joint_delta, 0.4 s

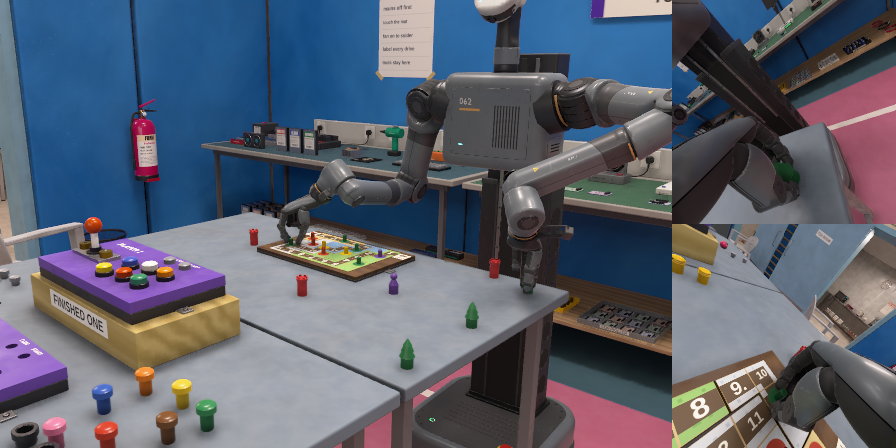R joints -19 20 -3 122 -22 -86 73, 402 -437 35, 7 -8 -99, 38 -92 10, 16, tips 17 31 124, 25 63 124, 6 63 125, -13 40 67. L joints 64 78 -92 129 111 -69 -108, 306 210 25, -1 -1 -100, 94 35 -1, 18, tips 17 -25 124, 25 -61 124, 6 -59 125, -13 -40 66. Torso joints 644. Base. Camera 1618 741 511, -74 -62 -25, -64 77 0

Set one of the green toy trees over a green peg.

R523507515522524464468518t500491500i501508500m500508500r500500500 L556512542533579506597482t501488498i499507498m500505498r500500497 B500500500
